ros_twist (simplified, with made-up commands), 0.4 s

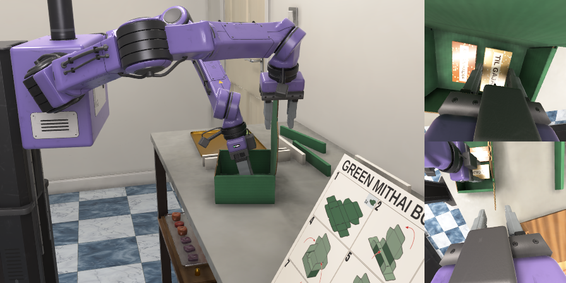R 575 -188 235, 0 31 -95, 100 -1 0, 43. L 517 -43 46, 25 -3 -97, -14 -99 0, 55. Base. Camera 347 -1395 539, 5 96 -27, 100 -6 -3

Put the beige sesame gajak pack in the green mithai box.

right_twist: {linear: {x: 0.000, y: 0.000, z: 0.000}, angular: {x: 0.00, y: 0.00, z: 0.00}}
right_gripper: {position: 0.043}
left_twist: {linear: {x: -0.001, y: 0.000, z: -0.013}, angular: {x: 0.00, y: 0.00, z: 0.00}}
left_gripper: {position: 0.066}
cmd_vel: {linear: {x: 0.000, y: 0.000}, angular: {z: 0.000}}
